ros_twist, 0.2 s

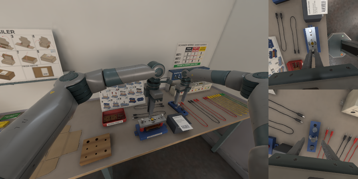R 659 -556 891, 0 0 -100, 18 -98 0, 76. L 514 -214 987, -1 1 -100, -100 -5 1, 11. Base. Camera 144 -26 1376, 84 -20 -50, -24 -97 0

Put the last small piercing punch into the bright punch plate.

right_twist: {linear: {x: 0.000, y: 0.000, z: 0.000}, angular: {x: 0.00, y: 0.00, z: 0.00}}
right_gripper: {position: 0.076}
left_twist: {linear: {x: 0.002, y: -0.009, z: -0.045}, angular: {x: 0.00, y: 0.00, z: 0.00}}
left_gripper: {position: 0.000}
cmd_vel: {linear: {x: 0.000, y: 0.000}, angular: {z: 0.00}}
